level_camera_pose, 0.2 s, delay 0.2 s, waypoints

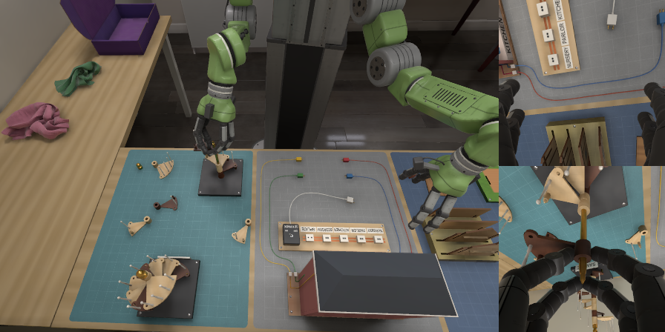R -121 552 413, -24 86 -44, 91 4 -41, 13, tips 18 -13 146, 18 16 146, -18 7 146, -18 -6 146. L 405 595 269, -18 98 -9, 22 13 97, 126, tips 18 74 147, 18 -74 147, -18 -74 147, -18 74 147. Base. Camera 734, -2 84 54, 100 3 0
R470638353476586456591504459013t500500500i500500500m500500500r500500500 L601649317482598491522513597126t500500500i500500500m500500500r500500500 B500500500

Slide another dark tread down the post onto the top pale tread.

R470651353479587455591502459000t500507497i500490498m500492497r500508496 L601649317481598491524514596126 B500501500
